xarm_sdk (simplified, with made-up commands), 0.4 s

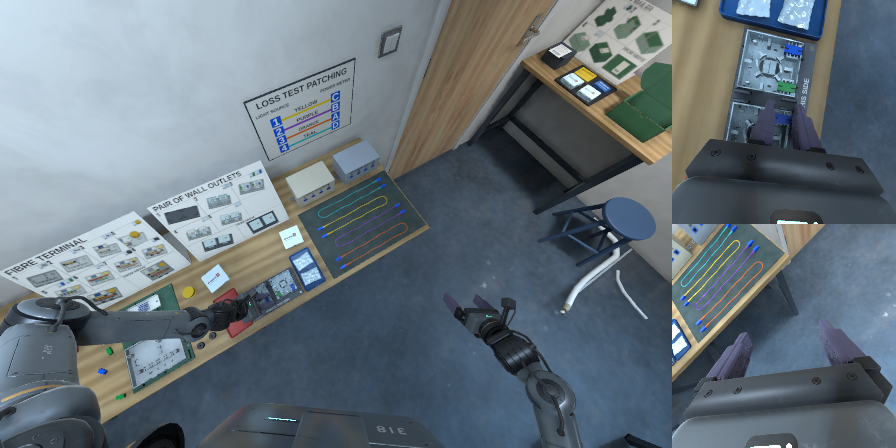R 291 -393 220, 63 12 -77, 3 -99 -14, 94. L 247 272 47, 31 -44 -84, -82 -58 0, 26. Base. Camera 216 4 994, 36 3 -93, 8 -100 0
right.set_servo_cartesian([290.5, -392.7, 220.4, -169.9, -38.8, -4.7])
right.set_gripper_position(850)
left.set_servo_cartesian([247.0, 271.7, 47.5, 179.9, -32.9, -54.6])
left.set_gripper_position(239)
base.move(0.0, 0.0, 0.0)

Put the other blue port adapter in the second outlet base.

right.set_servo_cartesian([290.6, -392.5, 220.4, -169.9, -38.8, -4.7])
left.set_servo_cartesian([248.0, 271.1, 44.0, 179.8, -33.1, -54.5])
left.set_gripper_position(131)
base.move(0.1, 0.0, 0.0)
